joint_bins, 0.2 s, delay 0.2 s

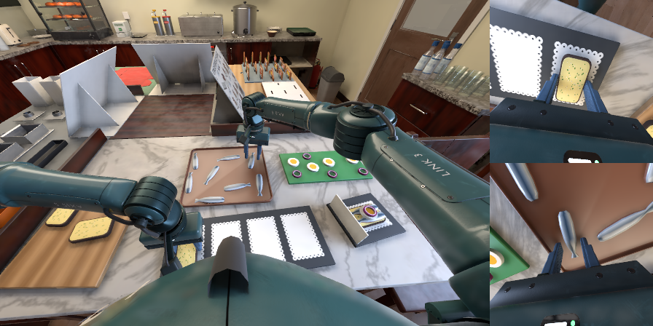R joints 85 5 -102 44 -84 79 -128, 599 -67 16, -1 0 -100, 22 97 -1, 35. L joints 83 43 -103 138 -107 81 101, 272 127 24, 1 -2 -100, -7 100 -2, 49. Torso joints 387. Base. Camera 110 -5 468, 71 -5 -71, -7 -100 0

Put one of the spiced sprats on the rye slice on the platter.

128 128 128 128 128 128 128 34 128 128 128 128 128 128 128 157 128 128 128 128
